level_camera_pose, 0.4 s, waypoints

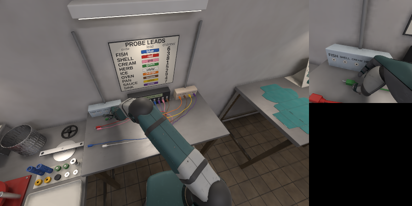R -348 779 557, -56 83 -5, -11 -1 99, 13, tips 15 27 124, 15 67 126, 6 43 74. Base. Head 0 48. Camera 1660, 0 74 67, 100 0 0
R413695389444583495489499599013t500500500i500500500m500500500 B500500500 E500500

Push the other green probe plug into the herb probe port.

R409700388444583494487499599013m500500501 E500499
